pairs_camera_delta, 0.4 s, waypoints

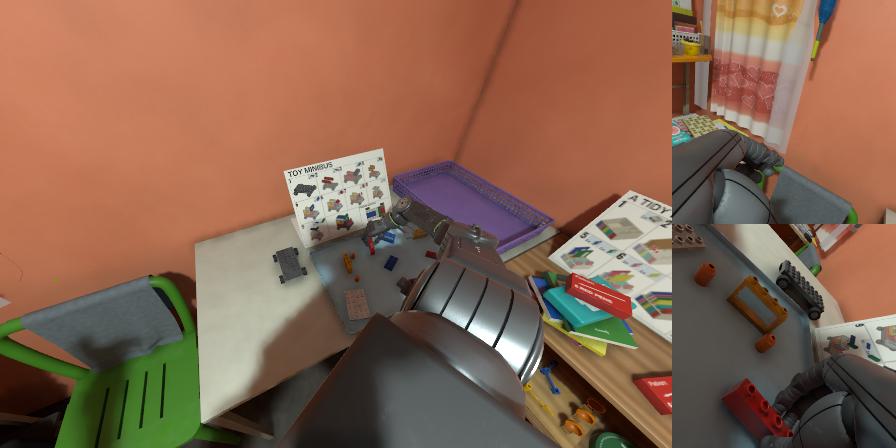R 137 74 867, -7 63 77, -99 2 -11, 11, tips 13 29 104, 20 53 105, 6 52 105, -8 34 53, -18 33 48. L -509 235 83, 20 -11 97, 97 18 -18, 81, tips 13 10 103, 18 -89 104, 3 -89 105, -11 -90 102, -24 -88 86. Base. Head -50 44. Camera 1426, 0 -72 -69

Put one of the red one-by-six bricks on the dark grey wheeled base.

R: position x=+0 y=-9 z=-9 rotation rx=+0.0 ry=+0.0 rz=+0.1 grip=-11 thumb thumb_x=+1 thumb_y=+13 thumb_z=-4 index index_x=-1 index_y=-6 index_z=-2 middle middle_x=-1 middle_y=-8 middle_z=-3 ring ring_x=+0 ring_y=+0 ring_z=-2 little little_x=+0 little_y=+0 little_z=-3 | L: position x=+0 y=+0 z=+0 | base forward=+0 left=+0 turn_left=+0.0
